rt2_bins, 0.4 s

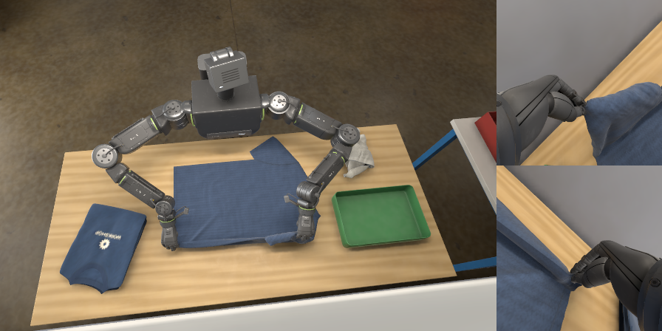R 531 -278 54, 21 -1 -98, 98 -1 21, 0, tips 11 33 105, 19 42 105, 5 43 106, -11 38 102, -23 40 92. L 574 237 168, 20 -3 -98, -97 16 -20, 0, tips 11 -36 104, 19 -44 106, 3 -37 104, -11 -38 102, -24 -40 92. Base. Camera 798 -9 1320, -44 6 -90, 12 99 1

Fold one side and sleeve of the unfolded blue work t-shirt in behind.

0 118 128 132 128 119 128 255 128 128 128 128 128 128 128 128 128 128 128 128 128 128 128 96 129 146 127 126 130 255 128 128 128 128 128 128 128 128 128 128 128 128 128 128 128 128 128 128
